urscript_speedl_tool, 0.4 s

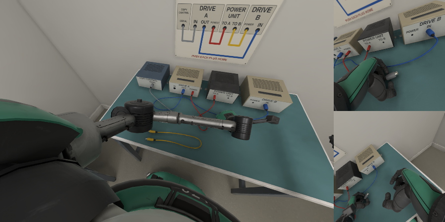R 451 328 123, -60 60 53, 80 43 42, 15, tips 17 26 106, 17 68 108, 6 44 74, -10 40 66, -22 39 59. L 289 503 270, 29 96 1, 4 0 -100, 15, tips 17 -25 106, 17 -68 108, 6 -43 74, -10 -40 66, -21 -39 59. Base. Head 22 48. Camera 500, -3 81 59, 100 4 0

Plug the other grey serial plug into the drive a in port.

speedl(in_tool([0.000, 0.000, 0.000, 0.00, 0.00, 0.00]), a=5) # right
rq_move(215) # right
set_thumb([0.000, 0.000, 0.000]) # right
set_index([0.000, 0.000, 0.000]) # right
set_middle([0.000, 0.000, 0.000]) # right
set_ring([0.000, 0.000, 0.000]) # right
set_little([0.000, 0.000, 0.000]) # right
speedl(in_tool([-0.003, 0.000, 0.007, 0.00, 0.00, 0.00]), a=5) # left
rq_move(220) # left
set_thumb([0.000, -0.010, 0.002]) # left
set_index([0.002, 0.005, 0.001]) # left
set_middle([0.000, 0.000, 0.000]) # left
set_ring([0.000, 0.000, 0.000]) # left
set_little([0.000, 0.000, 0.000]) # left
set_base([0.000, 0.000, 0.000])
set_head([0.00, 0.00])
